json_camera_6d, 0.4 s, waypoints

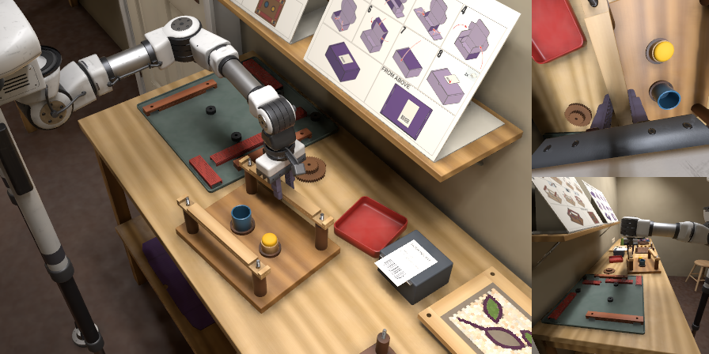R 42 29 1526, 9 71 70, -75 51 -42, 27. Base. Camera 2018, -4 -71 -70
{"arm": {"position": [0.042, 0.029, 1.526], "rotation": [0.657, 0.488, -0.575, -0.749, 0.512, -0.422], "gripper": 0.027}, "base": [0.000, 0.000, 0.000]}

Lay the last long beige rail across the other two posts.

{"arm": {"position": [0.041, 0.035, 1.530], "rotation": [0.660, 0.506, -0.556, -0.750, 0.493, -0.441], "gripper": 0.044}, "base": [0.000, 0.000, 0.000]}
